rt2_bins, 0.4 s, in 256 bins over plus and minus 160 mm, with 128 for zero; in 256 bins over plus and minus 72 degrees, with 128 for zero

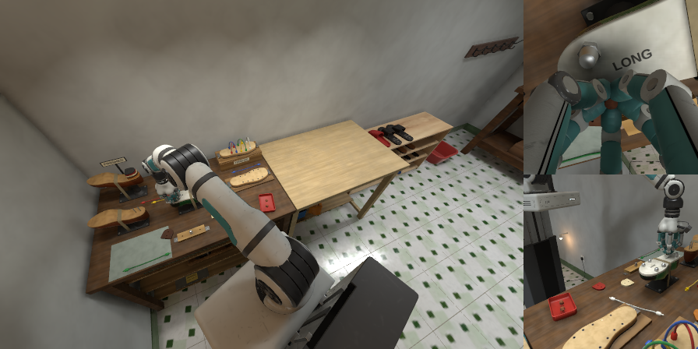R 739 75 134, 0 0 -100, -99 12 0, 6, tips 0 -11 145, 10 -4 144, 8 8 144, -6 10 144, -10 -4 144. Base. Camera 2 134 978, 49 -45 -75, -68 -74 0

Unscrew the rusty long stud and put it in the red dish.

0 128 128 129 128 128 129 255 127 116 136 146 123 142 139 143 141 118 140 139 114 124 138 128 128 128
